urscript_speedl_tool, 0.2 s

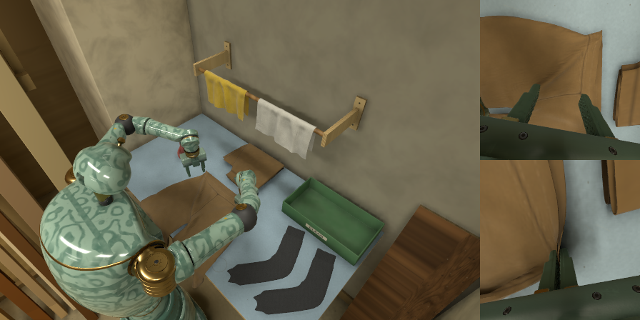R 6 1133 812, 0 100 0, 72 0 70, 4. L -233 999 935, 0 100 1, 91 0 41, 61. Base. Camera 1158, -2 70 71, 100 2 0

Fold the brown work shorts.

speedl(in_tool([0.018, 0.025, 0.001, 0.00, 0.00, 0.00]), a=5) # right
rq_move(242) # right
speedl(in_tool([0.000, 0.000, 0.000, 0.00, 0.00, 0.00]), a=5) # left
rq_move(114) # left
set_base([-0.027, -0.020, 0.00])
